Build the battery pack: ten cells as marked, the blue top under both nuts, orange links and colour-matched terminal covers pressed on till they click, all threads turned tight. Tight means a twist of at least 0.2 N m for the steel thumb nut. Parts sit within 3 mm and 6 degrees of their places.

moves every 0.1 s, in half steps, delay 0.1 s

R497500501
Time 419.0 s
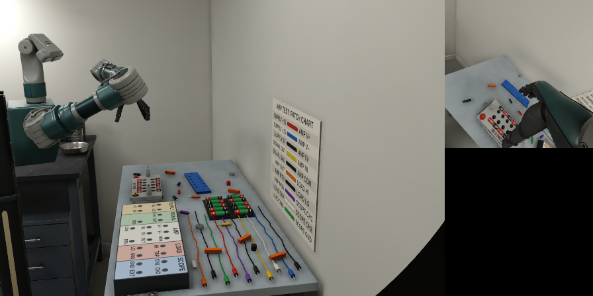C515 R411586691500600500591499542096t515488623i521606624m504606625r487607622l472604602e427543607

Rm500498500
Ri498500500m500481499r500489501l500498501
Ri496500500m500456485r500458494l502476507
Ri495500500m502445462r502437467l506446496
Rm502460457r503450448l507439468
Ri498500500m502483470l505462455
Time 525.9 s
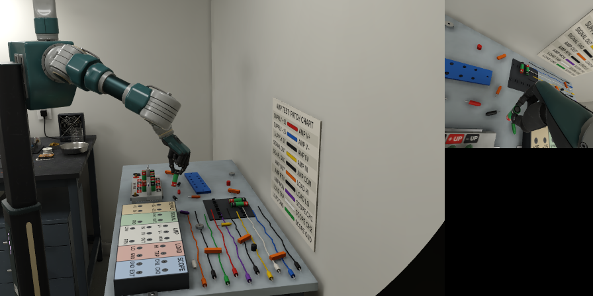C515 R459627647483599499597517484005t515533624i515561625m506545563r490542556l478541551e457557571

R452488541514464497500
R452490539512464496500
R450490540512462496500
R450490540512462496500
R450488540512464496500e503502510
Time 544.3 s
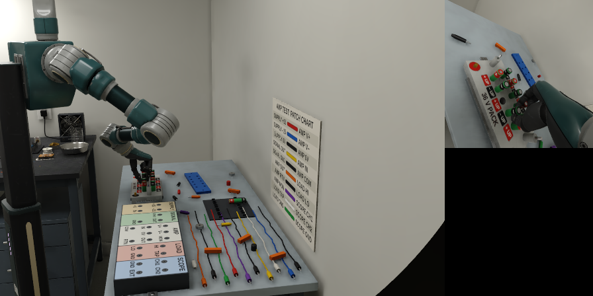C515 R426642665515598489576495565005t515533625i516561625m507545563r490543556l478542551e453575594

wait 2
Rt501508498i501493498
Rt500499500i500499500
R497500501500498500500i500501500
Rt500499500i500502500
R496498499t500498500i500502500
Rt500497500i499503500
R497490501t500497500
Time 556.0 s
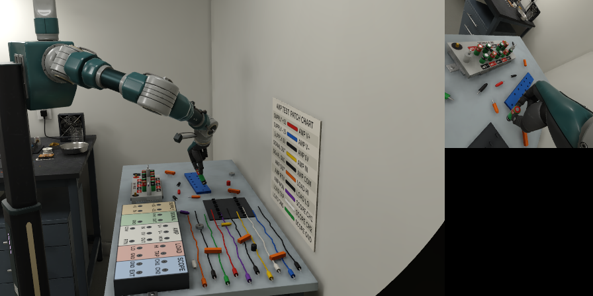C515 R478628653515599504452504588005t514533624i515561626m507545564r490541557l478541552e457546563

R402472536492478516500e512504529
R402472536492478516500e514504531
R404470535492480516500e514504536
R404470535492480516500e514506540
R404472537492478516500
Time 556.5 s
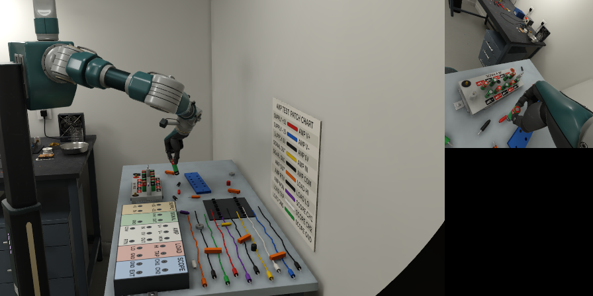C515 R453621663501600498436502577005t514533624i515561626m507545563r490542556l478542551e460545570

R402480536492478516500
R404488537492478516500
R411516534491478518500
R424542530490478515500
R450562519491484512500e495538556
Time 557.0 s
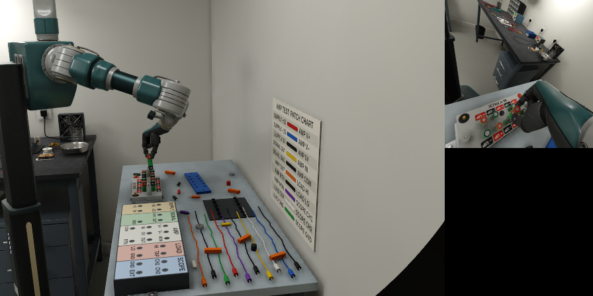C515 R429621672487599489422497562005t514533624i515561626m507545563r490542556l478542551e463551586

R476566508495490507500e492532536
R494556500t503515496r499501499
R496538499499498502500
R498518499
hold
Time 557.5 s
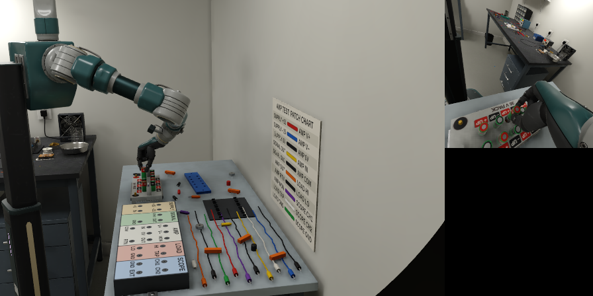C515 R425634674483597484418495557005t515533625i515561626m507545563r490543556l478542551e462559595

hold
hold
R497500501
R497504501496498499500
R496508500
R496508500
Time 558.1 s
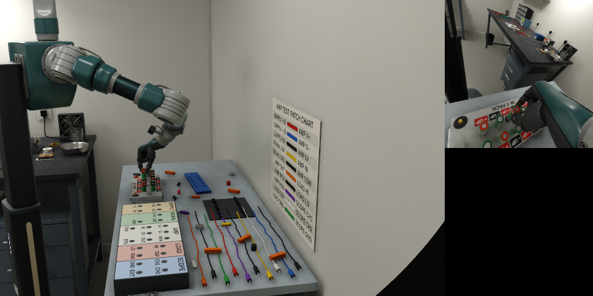C515 R425635674484597483417497556005t515533625i515561626m507545563r489543556l478542551e462560596

R498508499
R498510499
R497510501
R496510500
R496510500
